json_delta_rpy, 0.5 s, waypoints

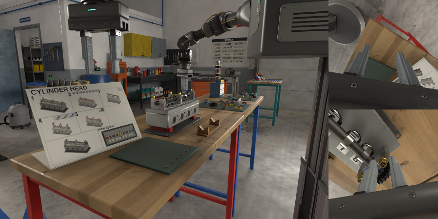R 459 -683 189, 0 0 -100, 73 -68 0, 22. L 447 280 335, 0 1 -100, 100 5 0, 48. Base. Camera 196 679 343, 27 -94 -21, -96 -28 0

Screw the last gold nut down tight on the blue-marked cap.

{"right": {"position": {"x": -0.2, "y": 0.2, "z": 0.5}, "grip": 0.00}, "left": {"position": {"x": 0.0, "y": 0.2, "z": 0.0}}}
